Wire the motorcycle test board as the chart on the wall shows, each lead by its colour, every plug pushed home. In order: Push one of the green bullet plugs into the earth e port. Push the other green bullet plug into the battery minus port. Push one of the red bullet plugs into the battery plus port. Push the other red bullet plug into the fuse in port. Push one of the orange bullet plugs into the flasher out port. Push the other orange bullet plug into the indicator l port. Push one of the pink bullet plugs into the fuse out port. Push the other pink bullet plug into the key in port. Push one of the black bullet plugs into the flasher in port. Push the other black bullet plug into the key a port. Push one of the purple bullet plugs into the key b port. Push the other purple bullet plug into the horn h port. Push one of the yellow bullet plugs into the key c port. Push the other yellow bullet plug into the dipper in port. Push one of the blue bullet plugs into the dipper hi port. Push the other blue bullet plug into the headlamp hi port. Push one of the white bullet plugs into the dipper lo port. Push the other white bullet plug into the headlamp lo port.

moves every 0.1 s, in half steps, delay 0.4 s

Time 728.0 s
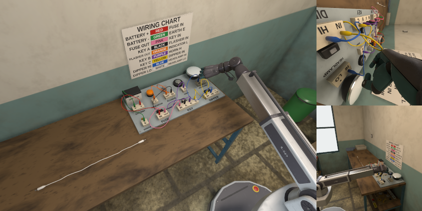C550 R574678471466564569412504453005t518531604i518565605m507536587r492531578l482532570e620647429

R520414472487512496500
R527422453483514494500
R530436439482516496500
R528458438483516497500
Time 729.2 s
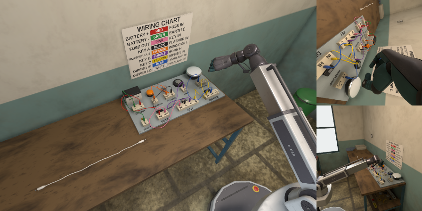C550 R584654453481579559405500469005t518531604i518565605m507536587r492531578l482532570e625621413

B498522500
B497531501
B496540501
B496547500
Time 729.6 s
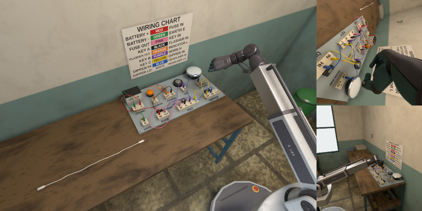C550 R583654453480579558405500469005t518531604i518565605m507536587r492531578l482532570e624621413

B496553500
B495559501
B494564501
B494566501
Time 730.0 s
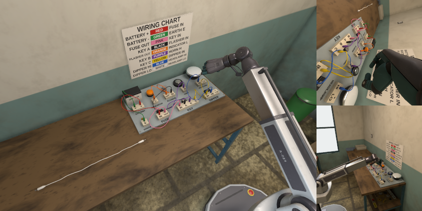C550 R569654445480579558405500468005t518531604i518565605m507536587r492531578l482532570e612621407

R500500500 B494567501
B494567501
B494565500
B495562500
